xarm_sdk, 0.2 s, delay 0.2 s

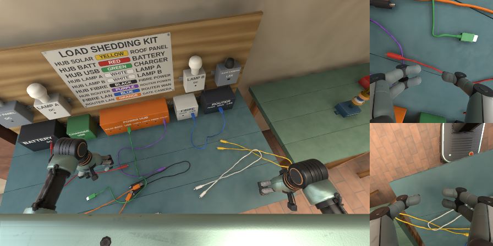R 266 -338 78, 0 0 -100, 0 100 0, 37, tips 0 -27 130, 12 26 131, -12 26 131. L 352 361 46, 0 0 -100, -52 85 0, 36, tips 0 27 129, 12 -26 131, -12 -26 131. Base. Head 0 58. Camera 120 0 817, 52 0 -85, 0 -100 0
right.set_servo_cartesian([265.9, -338.4, 77.9, 179.8, 0.2, -179.8])
right.set_gripper_position(247)
right.move_thumb(0.0, -27.5, 129.5)
right.move_index(11.5, 26.1, 130.5)
right.move_middle(-11.5, 26.4, 130.6)
left.set_servo_cartesian([352.2, 360.6, 45.7, 180.0, 0.1, -148.4])
left.set_gripper_position(243)
left.move_thumb(0.0, 27.0, 129.3)
left.move_index(11.5, -26.3, 130.9)
left.move_middle(-11.5, -25.8, 130.5)
base.move(0.0, 0.0, 0.0)
head.move(0.0, 58.5)

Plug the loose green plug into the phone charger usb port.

right.set_servo_cartesian([266.0, -338.3, 77.9, 179.8, 0.2, -179.8])
right.set_gripper_position(245)
right.move_thumb(0.0, -27.3, 129.5)
right.move_index(11.5, 26.0, 130.6)
right.move_middle(-11.5, 26.9, 130.5)
left.set_servo_cartesian([327.0, 364.8, 45.1, 179.9, 0.0, -125.7])
left.move_thumb(0.0, 27.3, 130.0)
left.move_index(11.5, -26.0, 131.1)
left.move_middle(-11.5, -26.4, 130.8)
base.move(-0.1, 0.0, 0.0)
head.move(-0.1, 58.3)
